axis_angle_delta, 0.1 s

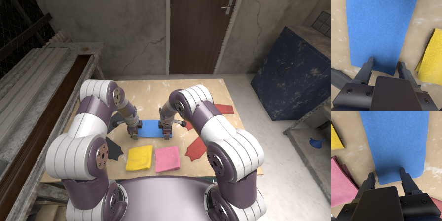R 438 -7 848, 6 0 -100, 100 0 6, 63. L 439 176 848, 6 1 -100, -100 -2 -6, 64. Base. Head 0 52. Camera 18 1 1599, 62 0 -79, 0 -100 0

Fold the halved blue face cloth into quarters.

right position: -0.2 0.1 1.0; rotation: -0.39 0.92 0.01 0.1; gripper: 7.1
left position: -0.2 -0.1 1.0; rotation: 0.50 -0.44 -0.74 0.1
base: 0.0 0.0 0.0
